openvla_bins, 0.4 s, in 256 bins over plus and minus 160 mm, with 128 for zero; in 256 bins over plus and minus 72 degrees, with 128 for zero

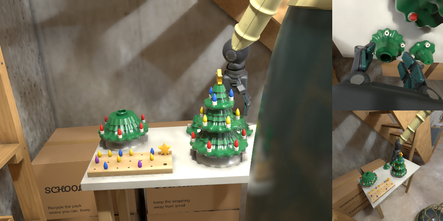R 256 -8 1064, 12 81 57, -96 -5 26, 70. Base. Camera 504, -6 -93 -36

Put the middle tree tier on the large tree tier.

134 132 148 128 128 128 130 128 128 128
